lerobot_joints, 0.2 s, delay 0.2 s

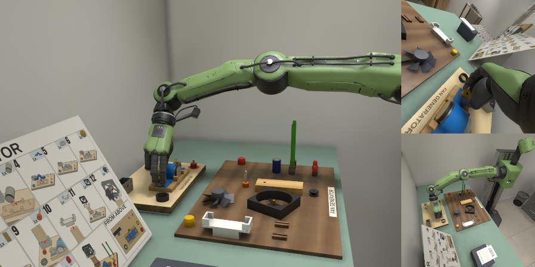R joints -52 100 29 69 81, 342 -729 59, 4 -9 -100, 94 34 0, 17, tips 14 30 124, 24 62 125, 6 61 125, -10 40 61. Torso joints 608. Base. Camera 1083 -176 428, -83 -48 -27, -49 87 -3
{"j1.pos": -51.7, "j2.pos": 100.1, "j3.pos": 29.3, "j4.pos": 68.6, "j5.pos": 80.9, "grip.pos": 17, "thumb_x.pos": 14.2, "thumb_y.pos": 29.9, "thumb_z.pos": 124.4, "index_x.pos": 24.2, "index_y.pos": 61.7, "index_z.pos": 125.3, "middle_x.pos": 6.4, "middle_y.pos": 61.4, "middle_z.pos": 124.6, "ring_x.pos": -10.3, "ring_y.pos": 39.9, "ring_z.pos": 61.2, "t1.pos": 607.9, "forward.pos": 0.0, "left.pos": 0.0, "turn_left.pos": 0.0}

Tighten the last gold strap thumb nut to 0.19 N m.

{"j1.pos": -51.2, "j2.pos": 98.7, "j3.pos": 29.1, "j4.pos": 64.2, "j5.pos": 111.5, "grip.pos": 0, "thumb_x.pos": 18.0, "thumb_y.pos": 54.8, "thumb_z.pos": 115.3, "index_x.pos": 22.2, "index_y.pos": 49.8, "index_z.pos": 121.4, "middle_x.pos": 5.4, "middle_y.pos": 51.2, "middle_z.pos": 120.8, "ring_x.pos": -10.3, "ring_y.pos": 41.1, "ring_z.pos": 57.5, "t1.pos": 607.9, "forward.pos": 0.0, "left.pos": 0.0, "turn_left.pos": 0.0}
